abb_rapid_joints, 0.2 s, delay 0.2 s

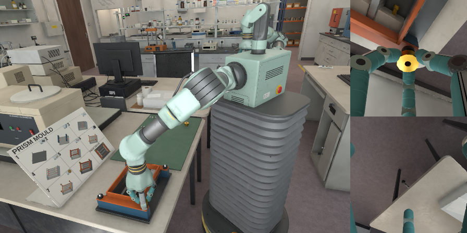R joints 107 66 -65 134 -114 147 153, 284 -299 373, 0 0 -100, 72 70 0, 142, tips 0 -82 147, 71 41 147, -71 41 147. L joints 63 128 -110 95 -88 57 -144, -7 689 92, 0 0 -100, 6 -100 0, 21, tips 0 18 145, 17 -9 146, -16 -9 145. Torso joints 351. Base. Camera -517 907 692, 72 -54 -44, -62 -78 -6
T_ROB_R: MoveAbsJ [106.7,65.8,-64.7,134.2,-114.3,147.4,153.3], vmax, fine, tool0;
T_ROB_R: g_MoveTo 142.1;
T_ROB_R: Set_thumb [0.0,-81.8,146.7];
T_ROB_R: Set_index [70.7,40.8,146.7];
T_ROB_R: Set_middle [-70.7,40.8,146.7];
T_ROB_L: MoveAbsJ [63.3,127.8,-110.3,94.7,-87.7,56.7,-144.3], vmax, fine, tool0;
T_ROB_L: g_MoveTo 21.2;
T_ROB_L: Set_thumb [0.0,18.0,145.5];
T_ROB_L: Set_index [16.9,-9.5,145.6];
T_ROB_L: Set_middle [-16.1,-9.0,145.4];
Set_torso [350.7];
Set_base [0.0,0.0,0.0];

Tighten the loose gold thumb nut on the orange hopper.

T_ROB_L: MoveAbsJ [63.0,127.9,-109.9,94.5,-87.5,57.0,-146.8], vmax, fine, tool0;
T_ROB_L: g_MoveTo 0.0;
T_ROB_L: Set_thumb [0.0,10.0,142.0];
T_ROB_L: Set_index [6.9,-3.5,140.1];
T_ROB_L: Set_middle [-5.6,-5.0,140.0];
